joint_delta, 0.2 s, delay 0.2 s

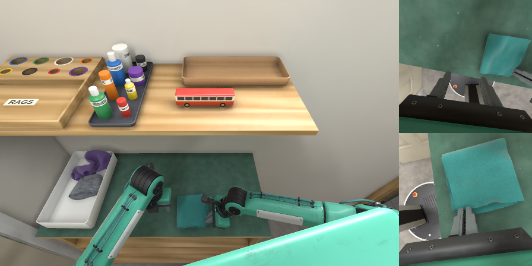R joints 15 41 -65 104 42 -50 -22, 374 -121 857, 9 42 -90, 97 -24 -1, 4. L joints 12 11 -42 109 18 -110 34, 420 62 979, -1 0 -100, -21 -98 0, 59. Torso joints 901. Base. Camera 130 -21 1690, 64 -16 -75, -24 -97 0

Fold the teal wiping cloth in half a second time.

R491495498509482495514503 L500500500501500500500500 B500500500
